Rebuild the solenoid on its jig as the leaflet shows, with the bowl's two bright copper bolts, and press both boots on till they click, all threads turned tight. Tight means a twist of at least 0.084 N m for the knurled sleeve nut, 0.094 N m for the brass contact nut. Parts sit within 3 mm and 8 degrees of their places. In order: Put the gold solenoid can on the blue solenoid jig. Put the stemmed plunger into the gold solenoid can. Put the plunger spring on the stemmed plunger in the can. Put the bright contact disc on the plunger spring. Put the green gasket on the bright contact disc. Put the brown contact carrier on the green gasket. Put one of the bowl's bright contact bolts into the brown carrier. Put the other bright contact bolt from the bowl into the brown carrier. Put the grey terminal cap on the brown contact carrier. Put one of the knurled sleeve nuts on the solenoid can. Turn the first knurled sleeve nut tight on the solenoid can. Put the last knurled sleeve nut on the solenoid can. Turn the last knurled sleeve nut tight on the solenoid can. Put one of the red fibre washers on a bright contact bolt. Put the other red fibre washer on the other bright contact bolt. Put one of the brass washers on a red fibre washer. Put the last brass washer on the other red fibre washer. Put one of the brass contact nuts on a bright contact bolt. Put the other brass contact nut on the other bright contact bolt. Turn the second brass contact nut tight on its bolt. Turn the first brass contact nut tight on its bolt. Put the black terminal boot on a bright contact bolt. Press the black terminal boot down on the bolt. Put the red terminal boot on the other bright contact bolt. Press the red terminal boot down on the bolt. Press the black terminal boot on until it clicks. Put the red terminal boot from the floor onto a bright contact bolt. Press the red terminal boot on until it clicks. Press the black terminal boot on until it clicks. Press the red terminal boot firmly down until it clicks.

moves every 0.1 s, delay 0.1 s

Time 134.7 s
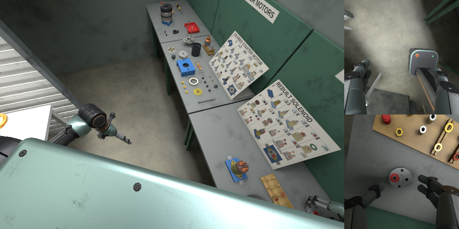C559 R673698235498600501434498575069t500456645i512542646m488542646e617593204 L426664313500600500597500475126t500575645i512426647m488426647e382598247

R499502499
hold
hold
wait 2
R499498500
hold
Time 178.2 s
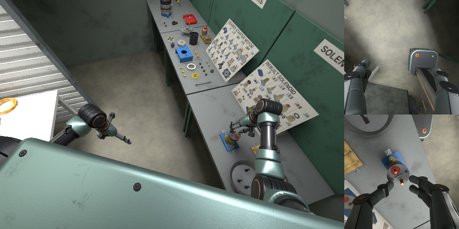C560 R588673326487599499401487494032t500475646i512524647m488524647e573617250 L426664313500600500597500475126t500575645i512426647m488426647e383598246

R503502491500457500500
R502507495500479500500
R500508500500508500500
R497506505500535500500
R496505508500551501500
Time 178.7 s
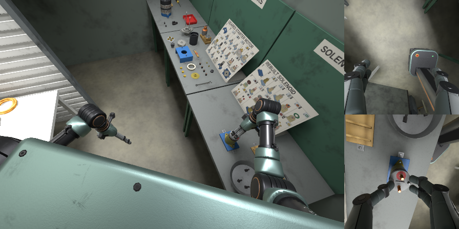C559 R589674325489599495409488460030t500477645i512524647m488524647e573616251 L426664313500600500597500475126t500575645i512426647m488426647e383598247

R498505509500555501500
R500505509500556501500t500498501
R502505510500558502500t500497502
R504505509501557502500
R507505507501557501500t500497502
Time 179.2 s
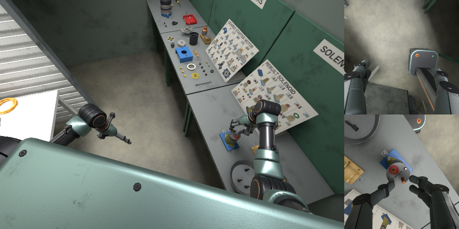C559 R589674330490599506414488549030t500477645i512524647m488524647e573617250 L426664313500600500597500475126t500575645i512426647m488426647e383598247

R509505506501557501500
R510505504501556502500t500496502
R511506502501556501500t500496501
R511506499501557501500
R511506497501557500500
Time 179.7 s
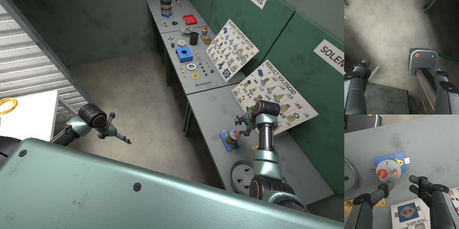C559 R595674333502599512510488599031t500475645i512524647m488524647e572617250 L427664313500600500597500475126t500575645i512426647m488426647e384598247

R510506494501558500500
R509506492501556500500
R507506490501557500500
R506506489501557500500
R503506488500557499500
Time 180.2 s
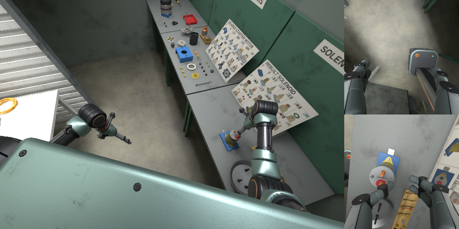C559 R599674329511599505591488540031t500476645i512524647m488524647e572617250 L426664313500600500597500475126t500575645i512426647m488426647e383598247

R502505488500558499500
R499505488500557499500t500496502
R498505488500557499500
R496505489500557499500
R494505490499557500500
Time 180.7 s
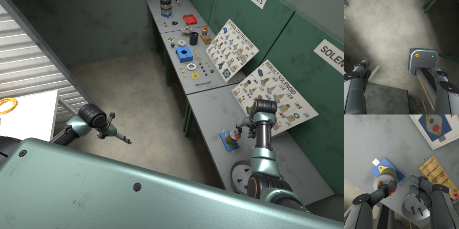C559 R598674324510599493579488440030t500477645i512524647m488524647e572617252 L426664313500600500597500475126t500575645i512426647m488426647e383598247

R494503492499546500500
R497498495499524499500t500494503
R499496497t500495502
R500497498500502500500
R500498498t500500499
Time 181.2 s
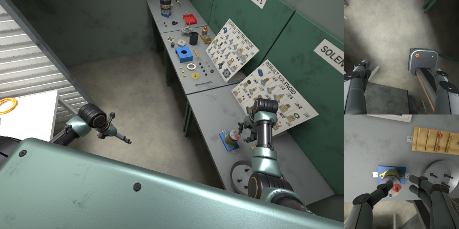C560 R596673321505599488539487409035t500472647i512524647m488524647e571617251 L426664313500600500597500475126t500575645i512426647m488426647e383598246

Rt500503499
R500499499t500504499
R502499501500490500500t500503499
R505499504500467500500
R507499505500450500500
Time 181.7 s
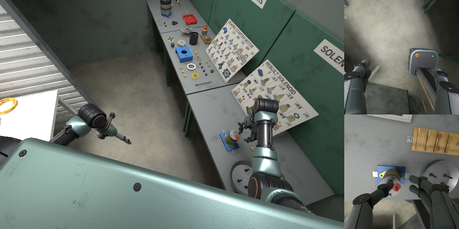C560 R596673321506599488544487411032t500475646i512524647m488524647e571617251 L426664313500600500597500475126t500575645i512426647m488426647e383597246

R507499507500445500500
R505500508500445500500
R503500509500444499500
R501499509500444500500
R499499509500444500500
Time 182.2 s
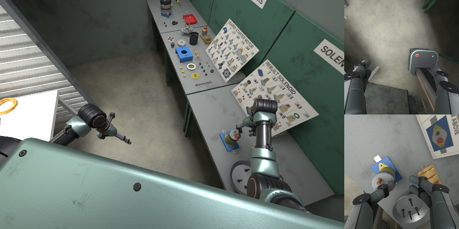C560 R599673326513599499599487500031t500476646i512524647m488524647e570617250 L426664313500600500597500475126t500575645i512426647m488426647e383598246

R497499508501445500500
R495499507501445500500
R494499506500445500500
R492500505500444500500
R491499503500444500500
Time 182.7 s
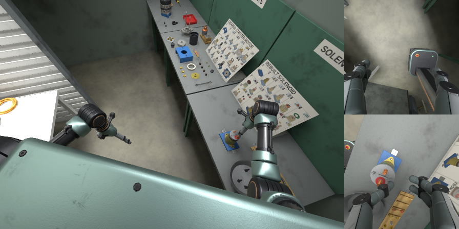C560 R596673332507599511549487586031t500476646i512524647m488524647e571618248 L426664313500600500597500475126t500575645i512426647m488426647e383598246

R490499500500445500500
R490499499500445500500
R490500496500444500500
R491499494500445500500
R493499492500445500500
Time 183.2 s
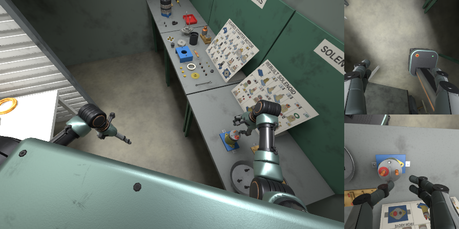C560 R590673331494599511449487585031t500476646i512524647m488524647e573617248 L426664313500600500597500475126t500575645i512426647m488426647e383598246

R494499491500445500500
R496500490500444500500
R498500489500444500500
R500499489500445500500
R502499489500444500500
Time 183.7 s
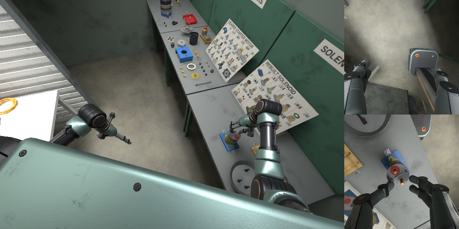C560 R588673326487599500401487499031t500476646i512524647m488524647e573617250 L426664313500600500597500475126t500575645i512426647m488426647e383598246

R502501491500453500500
R501506494500475500500
R500508499500501500500
R498506504500529500500
R497505507499548501500t500498501
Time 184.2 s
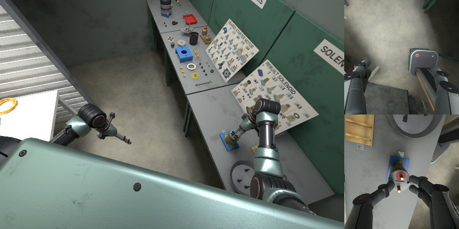C560 R589674324489599494413488452030t500477645i512524647m488524647e573616251 L426664313500600500597500475126t500575645i512426647m488426647e383598246

R498505509499556501500t500497501
R500505509500558501500
R502505509500558501500t500496502
R504505508500556502500t500496502
R506505507501557501500t500495502
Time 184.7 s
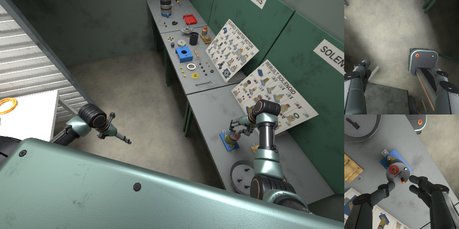C559 R589675330490599506416489554030t500477645i512524647m488524647e573617250 L426664313500600500597500475126t500575645i512426647m488426647e383598247

R508505505501558501500
R509505503501557501500
R510505501501557501500
R510505498501557501500t500496502
R510505496501557501500t500496502
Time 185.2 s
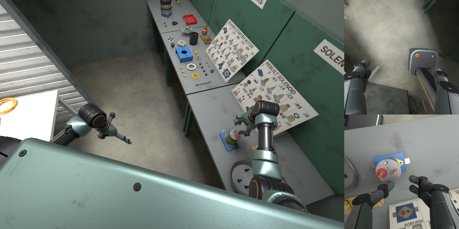C559 R594674333502599512505488599031t500476645i512524647m488524647e572617249 L426664313500600500597500475126t500575645i512426647m488426647e383598247

R509506494501558501500
R508506493501556500500
R506506491501557500500t500495502
R505506490501557500500
R503506489501558500500
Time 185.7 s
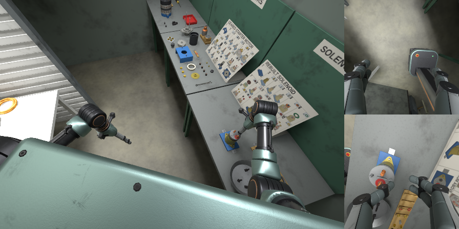C559 R599674330511599505589488545030t500477645i512524647m488524647e571617250 L426664313500600500597500475126t500575645i512426647m488426647e383598247

R501506489500558499500t500494502
R499506489500557499500
R497506489500558499500
R495506490500558499500t500493502
R494506491500558500500
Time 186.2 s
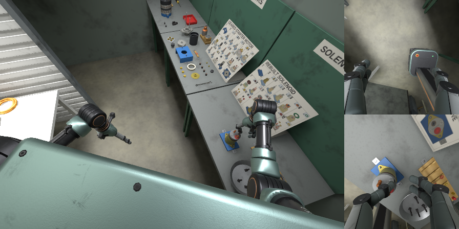C559 R598675324510599493582487444029t500477645i512524647m488524647e571617252 L427664313500600500597500475126t500575645i512426647m488426647e384598247

R494504493499550500500t500492503
R496499495499530499500t500491503
R499496497
R500497499t500493501
R500498499500501500500
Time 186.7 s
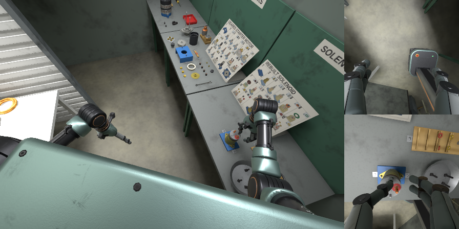C560 R596674321505599488539487409036t500470648i512524647m488524647e571617251 L426664313500600500597500475126t500575645i512426647m488426647e383598246

Rt500504499
Rt500506498
hold
R501500499500499500500t500503499
R503500501500483500500
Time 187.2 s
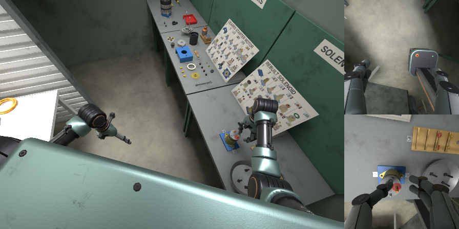C560 R596673321505599488538487409033t500474646i512524647m488524647e571617251 L426664313500600500597500475126t500575645i512426647m488426647e383597246

R507499504500461500500t500501500
R508499506500448500500
R507499507500444500500
R504499508500444500500
R502499509500445500500
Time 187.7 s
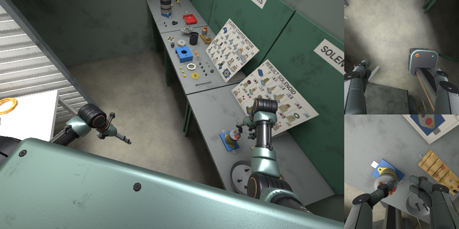C560 R599673324512599494589487456032t500475646i512524647m488524647e571617251 L426664313500600500597500475126t500575645i512426647m488426647e383598246

R500499509501444500500
R499499509501444500500
R497500508500444500500
R494500507500445500500
R493499506500445500500
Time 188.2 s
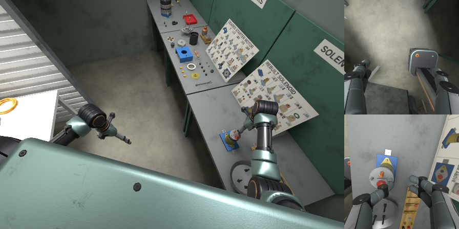C560 R598673330510599508577487563031t500475646i512524647m488524647e571618249 L426664313500600500597500475126t500575645i512426647m488426647e383598246

R491499504500444500500
R490499502500443500500
R490500500500444500500
R490499498500444500500
R491499496500443500500
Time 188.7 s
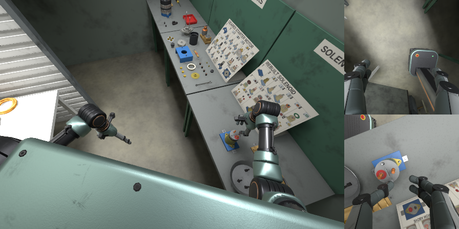C560 R593673332499599513494487599031t500475646i512524647m488524647e572618248 L426664313500600500597500475126t500575645i512426647m488426647e383598246

R492499494500444500500
R493500491500444500500
R494500490500445500500
R496499489500443500500
R498498489500444500500
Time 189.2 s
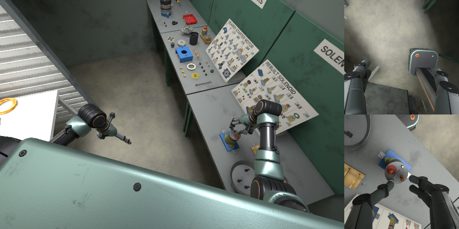C560 R588674328488599504406487533031t500475646i512524647m488524647e573617249 L426664313500600500597500475126t500575645i512426647m488426647e383598246

R501499489500445500500
R503500489500445500500
R502504492500460500500
R501510496500483500500
R499511501500510500500
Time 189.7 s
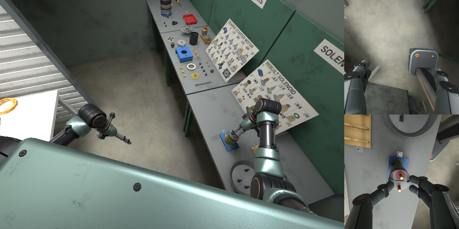C560 R589674323489599493415487448031t500476645i512524647m488524647e573616251 L426664313500600500597500475126t500575645i512426647m488426647e383598246

R496510505500537501500
R496510507499552502500
R497511509499556502500t500496502
R499512509500557502500t500495503
R501512510500557503500t500493504
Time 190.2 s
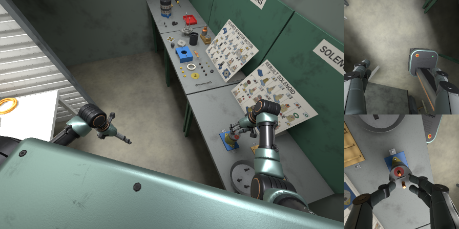C559 R589675328489599501401489511027t500479643i512524647m488524647e573617252 L426664313500600500597500475126t500575645i512426647m488426647e384598247

R503513509500557503500
R506514508501557502500t500492504
R508515507501556502500
R509516505501557503500t500492504
R511517503502557502500t500492504
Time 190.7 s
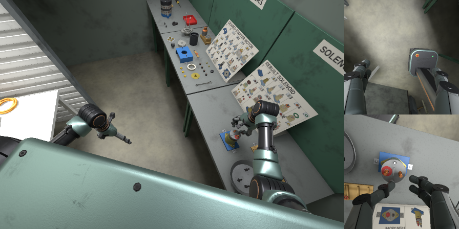C559 R593675333498599511470489595030t500477644i512524647m488524647e573617251 L427665313500600501597500475126t500575645i512426647m488426647e384598248

R511517499502557501500t500492504
R511517497502556501500
R510518495502557501500
R510518493502557500500t500491504
R508518491501558500500
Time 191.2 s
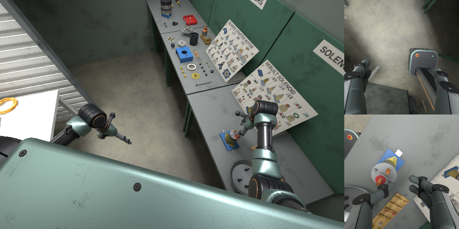C559 R598675332508599508568488572030t500477645i512524647m488524647e573617252 L427664313500600501597500475126t500575645i512426647m488426647e384598248

R506518490501557499500t500490504
R505517489501558499500
R503517488500558499500t500488505
R500517488499558498500t500486505
R498517488499558498500
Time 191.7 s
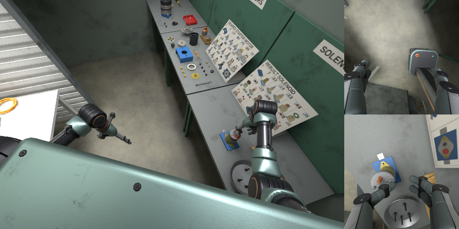C559 R600675327511599497597489477027t500480644i512524647m488524647e573617253 L427664313500600501597500475126t500575645i512426647m488426647e384598248

R496517488499557499500t500483505
R494516489498558499500t500482505
R495516491497545499500t500480505
R497516493497522499500
Rt500479505
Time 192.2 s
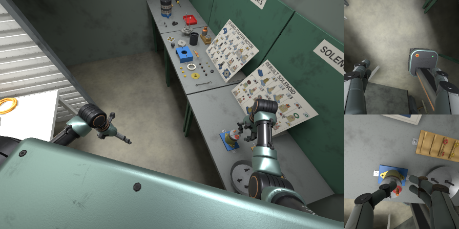C559 R597675323505599490541489410026t500481644i512524647m488524647e573616253 L427664313500600500597500475126t500575645i512426647m488426647e384598247

Rt500479505
hold
R500514496t500478505
R500510496
R499505496t500478504
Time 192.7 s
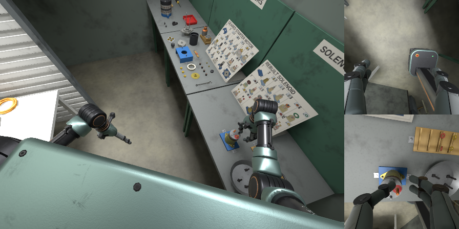C559 R597675323505599490539489409029t500478645i512524647m488524647e573616253 L427664313500600500597500475126t500575645i512426647m488426647e384598248

R499499498
R498495500
R498494500t500488501
R499494499t500509499
R500496498t500515498
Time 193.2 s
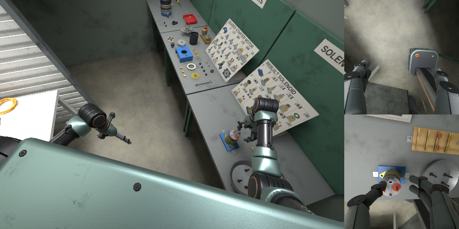C560 R596672321505599488539487409046t500460648i512524647m488524647e571616251 L426664313500600500597500475126t500575645i512426647m488426647e383597246

Rt500514498
Rt500508498
hold
hold
R501495499t500505500i500495500m500495500
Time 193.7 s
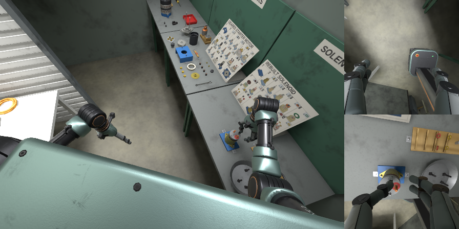C560 R596672321505599488539487409032t500475646i512524647m488524647e571616252 L426664313500600500597500475126t500575645i512426647m488426647e383597246

R503491496501498500500t500505500i500494500m500494500
R512497485501490502500t500505500i500494500
R522507474501482503500t500504499i500496499m500496499
R531514466501476503500t500513495i500490496m500490496
R535517461501472503500t500504499i500496499m500497499
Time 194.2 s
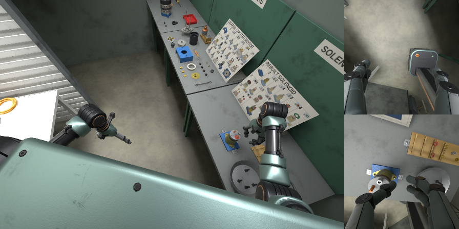C560 R604673312505599490560489420015t500483644i512516646m488516646e579618241 L426664313500600500597500475126t500575645i512426647m488426647e383597246

R536518460502471503500t500508497i500493498m500494498
R536518460502470503500t500495503i500504502m500504502
R535518460502470502500
R534517461502471502500
R535517461502471502500
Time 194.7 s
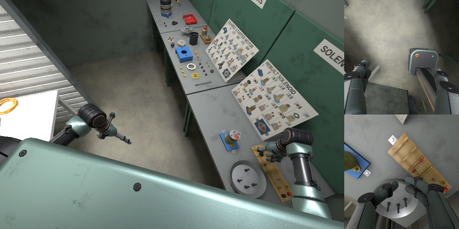C560 R623683291504600496593495464016t500483646i512516646m488516646e596613219 L426664313500600500597500475126t500575645i512426647m488426647e383598247

R536517461502471501500t500499500
R533516463502473501500i500501500
R529515466501475501500
R524512472501479500500
R518509480501485499500
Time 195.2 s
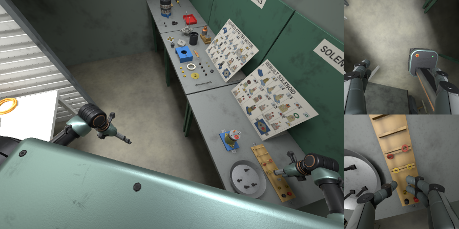C559 R640692272503600500599497512017t500482646i512517647m488516646e607604206 L426664313500600500597500475126t500575645i512426647m488426647e383598247

R510507488501492500500
R503507495500497500500
R500504499
hold
hold
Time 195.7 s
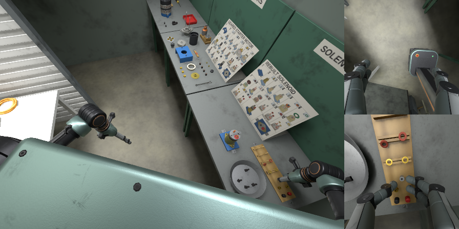C560 R643695269503600501598497520017t500482646i512517647m488517646e607603205 L426664313500600500597500475126t500575645i512426647m488426647e383598247

hold
hold
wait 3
R499506499
R499512499
R499515499
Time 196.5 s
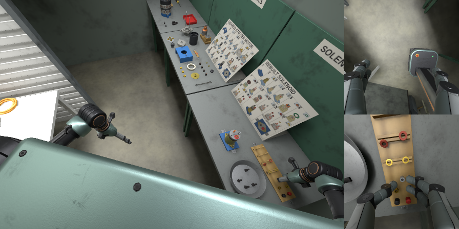C559 R643697269503600501598497519017t500482646i512517647m488517646e607604206 L426664313500600500597500475126t500575645i512426647m488426647e383598247

R499515500
R499512499
R499507499
hold
R500500499
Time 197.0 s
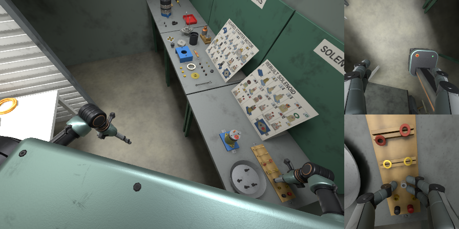C560 R643703269503600500598497519017t500483645i512517647m488517646e604608210 L426664313500600500597500475126t500575645i512426647m488426647e383598247

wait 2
Rt500505500i500495500m500495500
hold
Rt500505500i500495500m500495500
Rt500505500i500495500m500495500
Rt500505500i500495500m500495500
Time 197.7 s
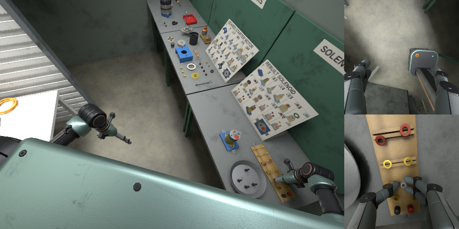C559 R643703269503600501598497519008t500487645i512512647m488512647e604608210 L426664313500600500597500475126t500575645i512426647m488426647e383598247

Rt500505500i500495500m500495500
Rt500499500i500494500m500494500
Rt500502499i500498499m500498499
Rt500504498i500498498m500497498
hold
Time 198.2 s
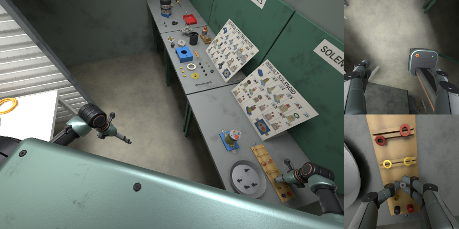C559 R643703269503600501598497519003t500488646i512508647m488508647e604608210 L426664313500600500597500475126t500575645i512426647m488426647e383598247

Ri500498499
Rt500505499
hold
hold
hold
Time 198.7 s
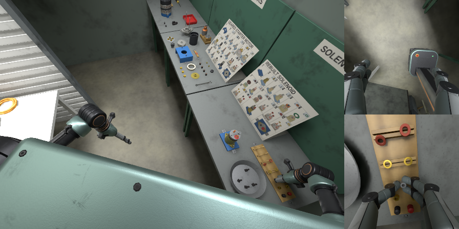C559 R643703269503600501598497519002t500490646i512509647m488509647e604608210 L426664313500600500597500475126t500575645i512426647m488426647e383598247

R500495500501499500500
R498489502500497500500
R487483511500488500500
R476480520500478500500
R467478528500470500500
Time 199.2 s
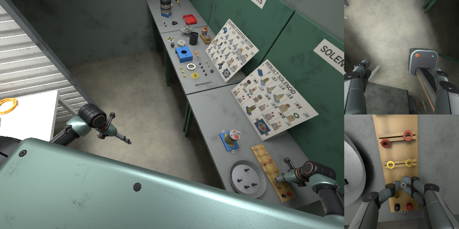C559 R639698273503600501595497532002t500490646i512509647m488509647e603607208 L426664313500600500597500475126t500575645i512426647m488426647e382598247

R463477532499466500500
R462476533499465500500
R462475533500465500500
R462476533500465501500
R462476533500465501500
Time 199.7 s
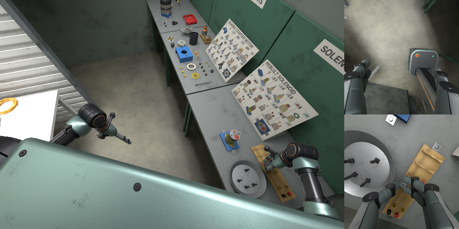C560 R619686290502600502557497582002t500490646i512509647m488509647e594614216 L426664313500600500597500475126t500575645i512426647m488426647e383598246

R462475533500464500500
R463476532500465500500
R462476533500464500500
R463476532501465500500
R465477530501467500500
